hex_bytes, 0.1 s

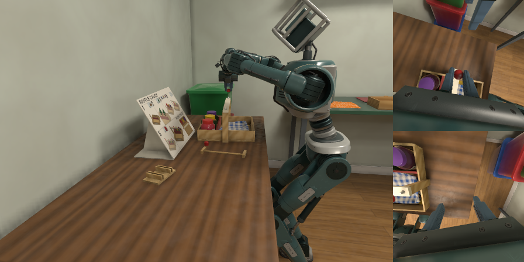R 216 217 1707, -2 100 -1, -12 0 99, 68. L 188 218 1546, 8 86 51, 99 1 -16, 21. Base. Camera 1248, -1 30 96, 100 3 0

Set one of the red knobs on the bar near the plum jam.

800800800800800800624800800800800800800FFE800800800
